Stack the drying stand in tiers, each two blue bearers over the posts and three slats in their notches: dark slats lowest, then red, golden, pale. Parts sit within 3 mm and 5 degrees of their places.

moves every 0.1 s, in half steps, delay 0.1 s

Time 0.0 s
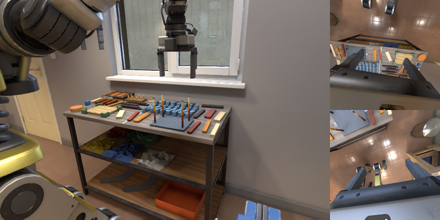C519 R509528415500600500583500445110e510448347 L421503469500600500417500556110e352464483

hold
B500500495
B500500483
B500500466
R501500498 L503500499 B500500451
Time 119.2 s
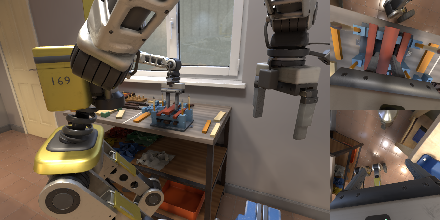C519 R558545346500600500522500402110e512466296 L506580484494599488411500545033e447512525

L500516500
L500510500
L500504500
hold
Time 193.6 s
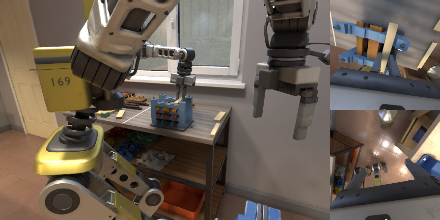C519 R558545346500600500522500402110e512466296 L515567478486599507588516456028e469508522

hold
L500496500
L500488500
L506476502
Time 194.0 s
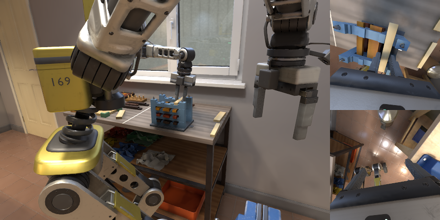C519 R558545346500600500522500402110e512466296 L515567478486599507588516456027e469508522

L515464506499500497500
L532462512
L552468521499502497500
L571478528498502495518
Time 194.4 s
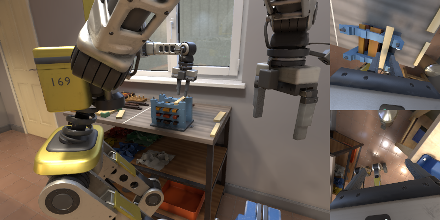C519 R558545346500600500522500402110e512466296 L519560479487599506589514456027e470506522

L586488534496502494500
L593502537497502492500e542492480
L593514537498504493500
L589526535498504493500
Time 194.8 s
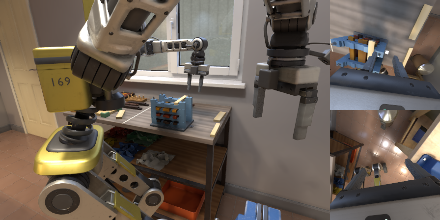C519 R558545346500600500522500402110e512467296 L536558486491600504588510454045e478504519

L584542533497502492500
L582556532497502492500
L580562532498502493500
L574566529498502493500
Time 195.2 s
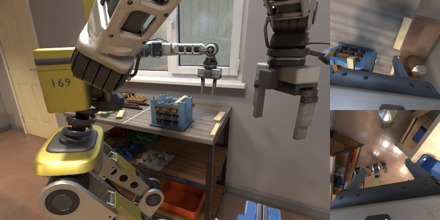C519 R558545346500600500522500402110e512467296 L554566494495600502588505452045e488507513

L569568527498502495500
L560568523500502496500
L545564516500502496500
L528554511
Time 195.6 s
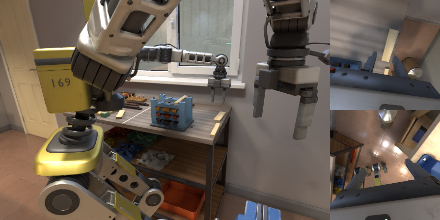C519 R558545346500600500522500402110e512467296 L568578499498600500587502451045e499514504

L515540506
L506526502
L502512501501500498500
L500506500
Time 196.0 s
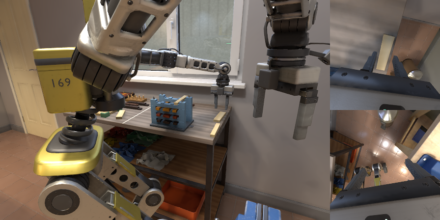C519 R558545346500600500522500402110e512467296 L573589501500600500587500450045e502519498

L500502500
hold
hold
L500512500
L500524500
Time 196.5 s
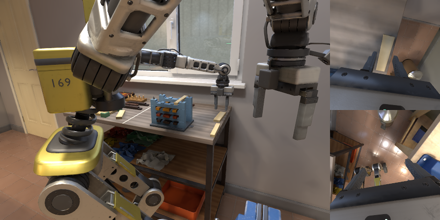C519 R558545346500600500522500402110e512467296 L573589501500600500587500450045e502519499

L500536500
L502538501
L500532500
L500520500
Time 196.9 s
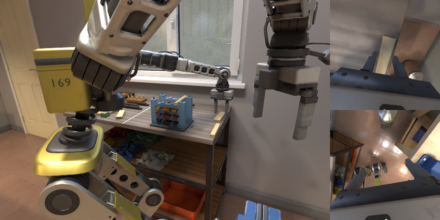C519 R558545346500600500522500402110e512467296 L573596501500600500587500450045e503523496

L500510500
hold
hold
L499500502500500500460
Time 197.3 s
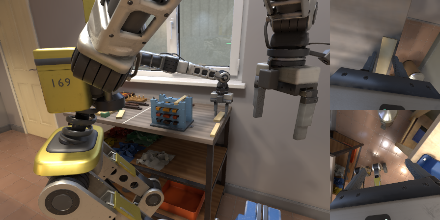C519 R558545346500600500522500402110e512467296 L573599501500600500587500450045e504524495

L499500502500500500460
L500500500500500500467
hold
L500498500
L500488500
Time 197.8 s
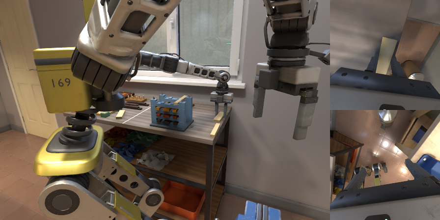C519 R558545346500600500522500402110e512467296 L573599501500600500587500450033e504524495

L497474501
L490452498
L481432495500498500500
L466416493
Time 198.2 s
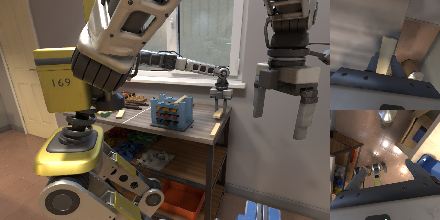C519 R558545346500600500522500402110e512467296 L572591501500600500587500450033e502521499

L456410491
L451406489
L447406488499498502500
L441412487
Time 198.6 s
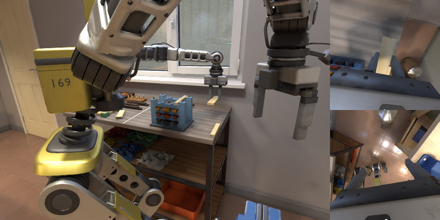C519 R558545346500600500522500402110e512467296 L562572499501600500587499451033e492512510

L435424485
L423444483499498502500e441476535
L411464480e433482534
L403484479497498501500e427494533
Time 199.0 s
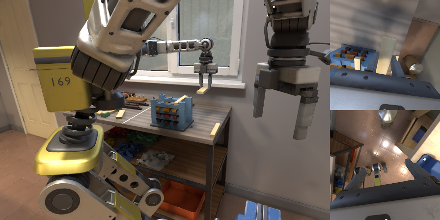C519 R558545346500600500522500402110e512466296 L547557495501600501588500452033e480506517

L395496478497498501500e420500529
L393500477499496502500
L393502477
L401506478499498502500
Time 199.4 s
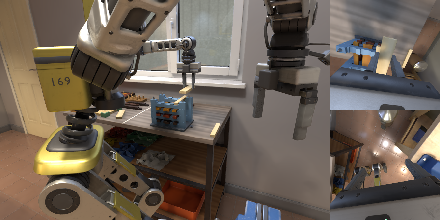C519 R558545346500600500522500402110e512466296 L525556490501600501589500454033e463505524

L413514481
L437522486497498501500
L461528491
L481526495
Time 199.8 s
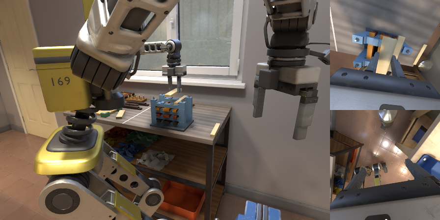C519 R558545346500600500522500402110e512466296 L508560487501600500590499455033e448506526

L493520497
L498512499
L500506500
hold
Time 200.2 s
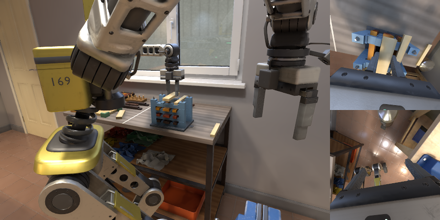C519 R558545346500600500522500402110e512466296 L507563486500600500590500455033e446507526

hold
hold
L500504500
L500510500
L500516500
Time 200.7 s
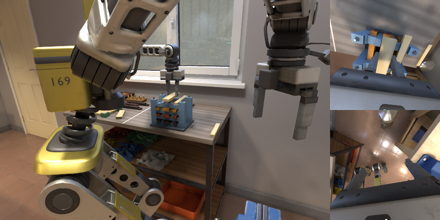C519 R558545346500600500522500402110e512466296 L507564486500600500590499455033e446507526

L500518500
L500516500
L500510500
L500504500
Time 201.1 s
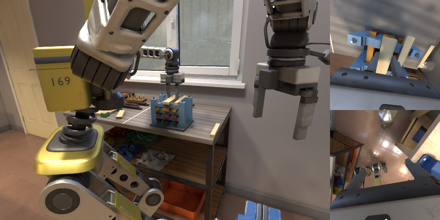C519 R558545346500600500522500402110e512466296 L507568486500600500590500455033e446508526

hold
L500500500
hold
L500500500502500501510
L500500500502500501509
hold
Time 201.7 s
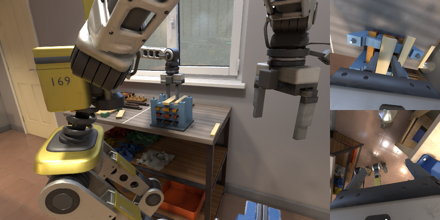C519 R558545346500600500522500402110e512466296 L507568486500600500590500455043e447508526

hold
L500498500
L500492500
L500482500
L503468499
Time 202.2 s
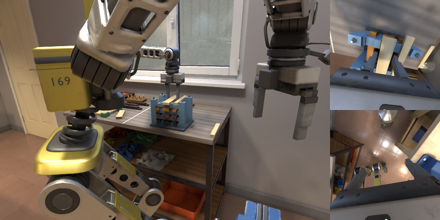C519 R558545346500600500522500402110e512466296 L507567486500600501590500455042e447508526

L510456495
L523454492
L533460487500500500482
L539478483
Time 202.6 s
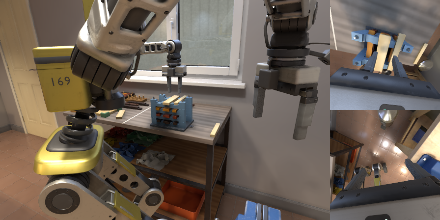C519 R558545346500600500522500402110e512466296 L510558485500600501589500455042e449506526

L539498483500498500500e543492493
L528510489
L517514496
hold
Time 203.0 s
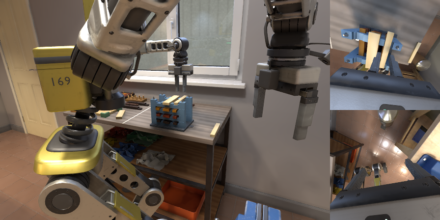C519 R558545346500600500522500402110e512466296 L517557482500600501590500456024e458505525

L502506501
L500502500
hold
hold
L498506499
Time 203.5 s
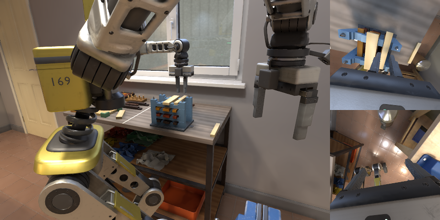C519 R558545346500600500522500402110e512466296 L518559482500600501590500456024e459505524

L499516497
L499526497497502501500
L499530497
L498532499500500500500
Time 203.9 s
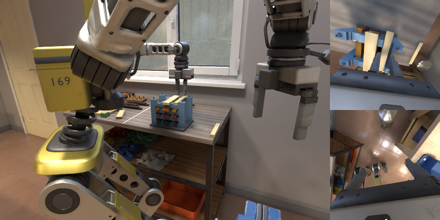C519 R558545346500600500522500402110e512466296 L517563482500600500590500455024e459506525

L500530500
L500522500
L500512500
L500506500
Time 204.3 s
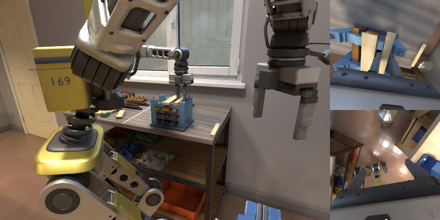C519 R558545346500600500522500402110e512466296 L517568482500600500590500456024e459508524

hold
L500500500
L500498500500500500476
hold
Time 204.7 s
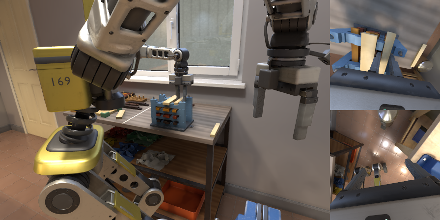C519 R558545346500600500522500402110e512466296 L517569482500600500590500456022e459508524

L500500500
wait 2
L499500497
L498500495
L495498491
L494498489
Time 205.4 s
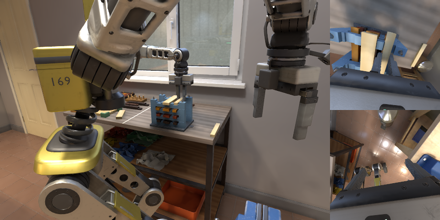C519 R558545346500600500522500402110e512466296 L517569481500600500590500456018e459508524

L494500489
L495500490
L498500493
L500500496
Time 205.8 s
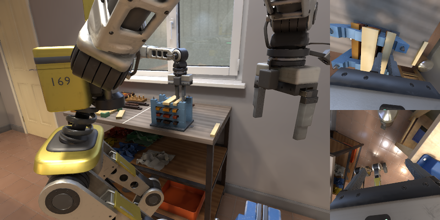C519 R558545346500600500522500402110e512466296 L516568479500600500590500456018e460508524

hold
hold
hold
L500500500500500500510
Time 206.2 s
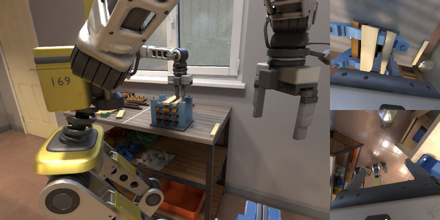C519 R558545346500600500522500402110e512466296 L516568478500600500590500456018e460508524

L500500500500500500509
hold
hold
L500494500
L500484500
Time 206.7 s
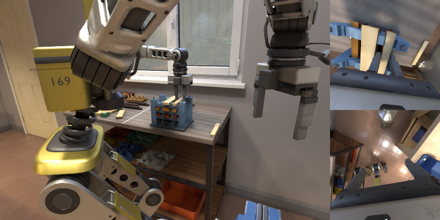C519 R558545346500600500522500402110e512466296 L516568478500600500590500456027e460508524

L503472499
L506460496
L519462490497500501500
L538482480492500503500
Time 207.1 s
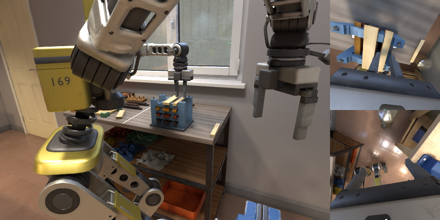C519 R558545346500600500522500402110e512466296 L517562478500600500590500456027e461507524

L556508473490500505503
L568536464489500506500e572506477
L576554459487498506500
L581560459487498506500
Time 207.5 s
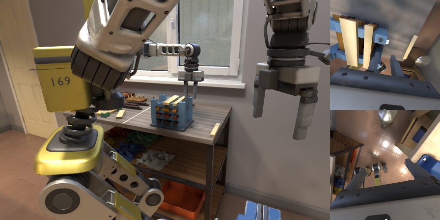C519 R558545346500600500522500402110e512466296 L529565471496600492590500456030e472507521

L581562459486498507500
L581562459487498506500
L574560460488500504500
L563558467488500504500
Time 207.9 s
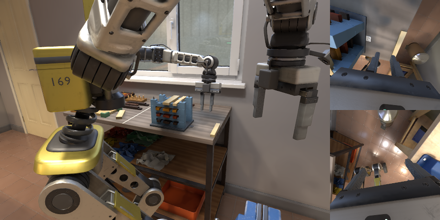C519 R558545346500600500522500402110e512466296 L547578463491598482590501457030e489514512

L546550477
L529538488496498500500
L513524494
L505512498
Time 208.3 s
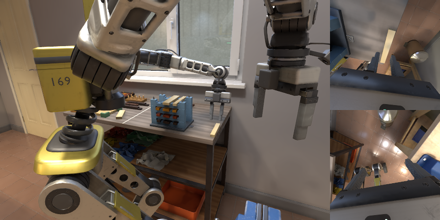C519 R558545346500600500522500402110e512466296 L555587458489597477590500457030e498520503

L502506501
L500502500
hold
hold
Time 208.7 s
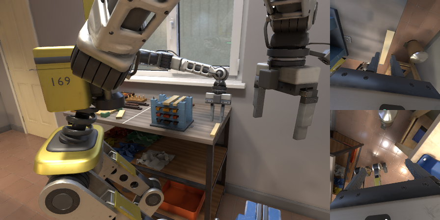C519 R558545346500600500522500402110e512466296 L556589458489597476590500457030e498521502

hold
L499512502
L499524502
L500536500
L501540498
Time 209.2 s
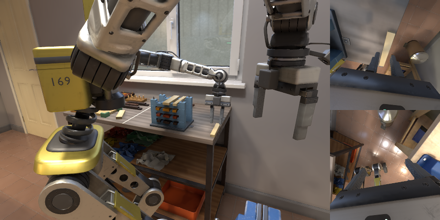C519 R558545346500600500522500402110e512466296 L556592458489597476590500457030e498522502

L500532500
L500520500
hold
hold
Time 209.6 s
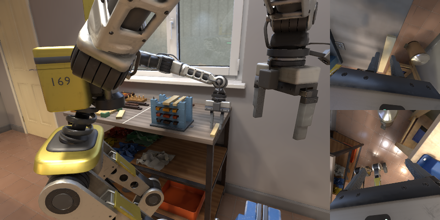C519 R558545346500600500522500402110e512466296 L556598458489597477590500457030e499525500

hold
L500500500500500500470
hold
hold
hold
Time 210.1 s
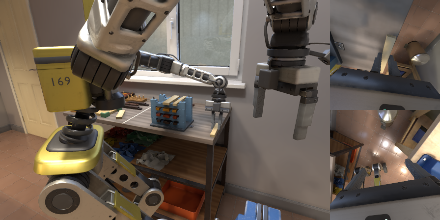C519 R558545346500600500522500402110e512466296 L556598458489597477590500457018e499525500

L500494500
L499484502
L494464504
L486442507
L476424512
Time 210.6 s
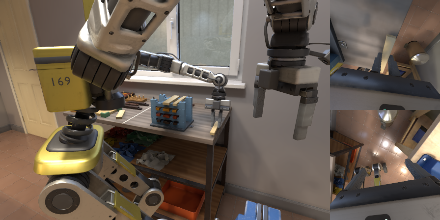C519 R558545346500600500522500402110e512466296 L555595459489597477590500457018e498524502

L467412517
L459406522
L454404525499502502500
L450410528
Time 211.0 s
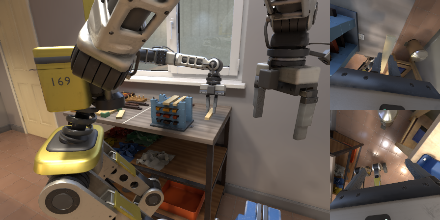C519 R558545346500600500522500402110e512466296 L548576462490597477591500457018e491515510

L446418528
L437434533
L426454540
L416476544
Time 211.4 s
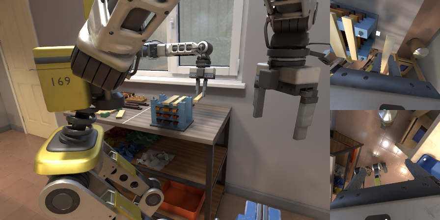C519 R558545346500600500522500402110e512466296 L536559468489597477590500457018e480508517

L410490548
L407498551499502502500
L404500552
L407502550
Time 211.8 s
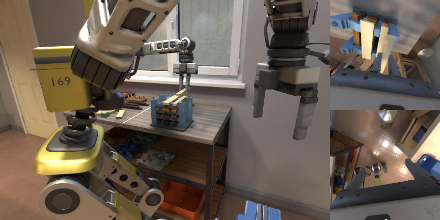C519 R558545346500600500522500402110e512466296 L517556479489597477590500456018e459507524

L416508544
L434518536
L456526525
L475528514500502500500
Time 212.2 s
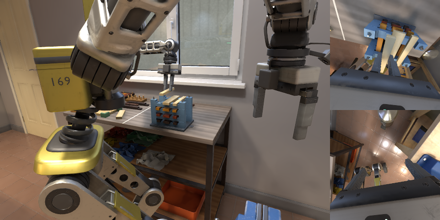C519 R558545346500600500522500402110e512466296 L499557488489597477590500456018e438507525

L489522506
L497516501
hold
L500504500
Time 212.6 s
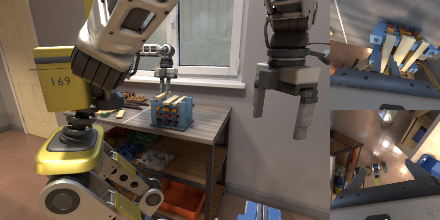C519 R558545346500600500522500402110e512466296 L496562490488597477589500455018e434507525

hold
hold
hold
L500504500
L500508500
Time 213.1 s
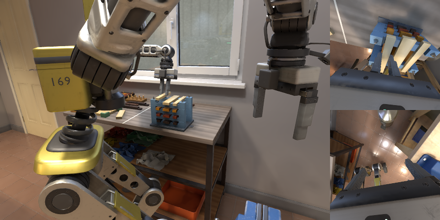C519 R558545346500600500522500402110e512466296 L496563490488597477589500455018e433507525

L500514500
L500518500
L500516500
L500512500
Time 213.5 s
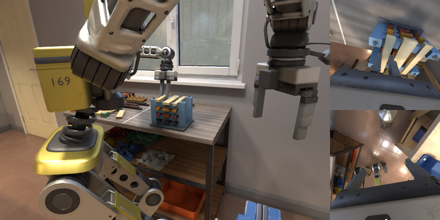C519 R558545346500600500522500402110e512466296 L496566490488597477589500455018e434507525

hold
hold
hold
L500500500500500500510
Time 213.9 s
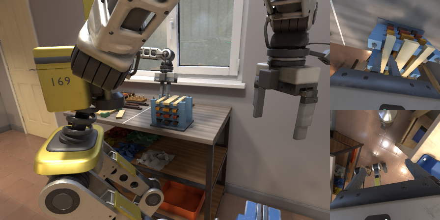C519 R558545346500600500522500402110e512466296 L496567490488597477589500455018e434507525

L500500500500500500509
hold
hold
L500494500
L502486501
